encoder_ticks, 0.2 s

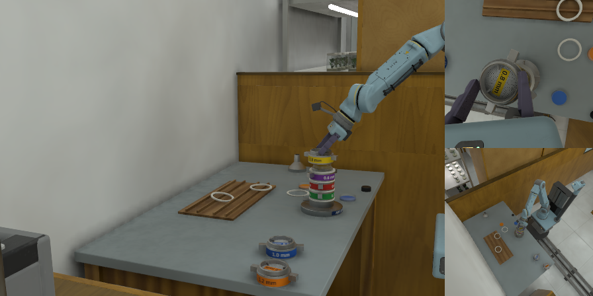R joints 64 21 76 128 120 -15 48, 524 27 204, 62 18 -77, 29 -96 1, 63. Torso joints 427. Base. Camera 182 1540 505, 40 -90 -19, -91 -40 -2
2780,2285,2910,3505,3418,1876,2597,63,427,0,0,2048

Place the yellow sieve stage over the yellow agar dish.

2793,2296,2900,3510,3402,1889,2585,61,427,0,0,2048
